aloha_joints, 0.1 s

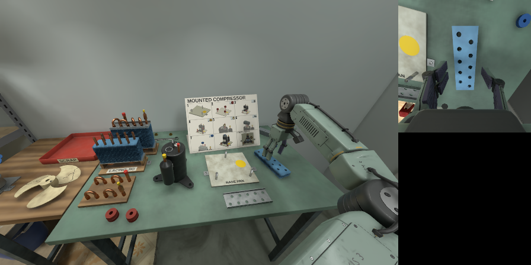R joints 54 101 -80 72 98 -103 -16, 803 -175 71, 0 0 -100, 60 -80 0, 72. Torso joints 592. Base. Head 17 33. Camera 242 26 492, 81 24 -54, 29 -96 0
[0.937, 1.764, -1.403, 1.258, 1.708, -1.790, -0.286, 0.60, 0.592, 0.000, 0.000, 0.000, 0.294, 0.567]

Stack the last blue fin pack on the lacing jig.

[0.938, 1.760, -1.405, 1.262, 1.703, -1.787, -0.291, 0.60, 0.592, 0.000, 0.000, 0.000, 0.291, 0.568]
